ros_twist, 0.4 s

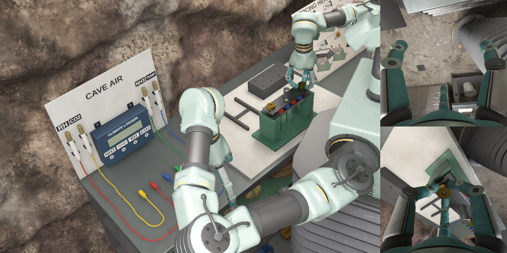R 327 -346 168, 0 0 -100, 0 100 0, 24, tips 0 -19 146, 20 6 146, -16 13 145. L 324 299 346, 0 0 -100, 0 -100 0, 142, tips 0 82 147, 71 -41 147, -71 -41 147. Base. Camera -70 863 1159, 45 -59 -67, -86 -50 -14

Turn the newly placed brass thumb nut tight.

right_twist: {linear: {x: 0.000, y: 0.002, z: 0.033}, angular: {x: 0.00, y: 0.00, z: 0.05}}
right_gripper: {position: 0.037}
right_thumb: {thumb_x: 0.000, thumb_y: -0.023, thumb_z: 0.002}
right_index: {index_x: 0.014, index_y: 0.017, index_z: 0.002}
right_middle: {middle_x: -0.017, middle_y: 0.009, middle_z: 0.004}
left_twist: {linear: {x: 0.000, y: 0.001, z: 0.000}, angular: {x: 0.00, y: 0.00, z: 0.00}}
left_gripper: {position: 0.142}
left_thumb: {thumb_x: 0.000, thumb_y: 0.000, thumb_z: 0.000}
left_index: {index_x: 0.000, index_y: 0.000, index_z: 0.000}
left_middle: {middle_x: 0.000, middle_y: 0.000, middle_z: 0.000}
cmd_vel: {linear: {x: 0.000, y: 0.000}, angular: {z: 0.000}}
